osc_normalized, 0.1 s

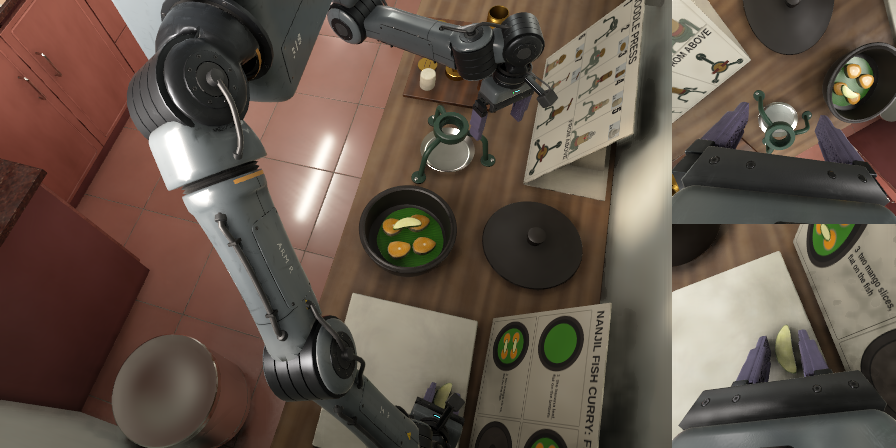R 401 -387 37, 11 65 -75, 99 -16 0, 41. L 390 157 243, 0 -12 -99, -72 -69 8, 94. Base. Camera 337 -529 1120, -22 39 -90, 95 28 -11

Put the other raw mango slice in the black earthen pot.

[0.002, 0.000, -0.006, 0.000, 0.000, 0.000, 0.14, 0.000, 0.000, 0.000, 0.000, 0.000, 0.000, -1.00, 0.000, 0.000, 0.000]
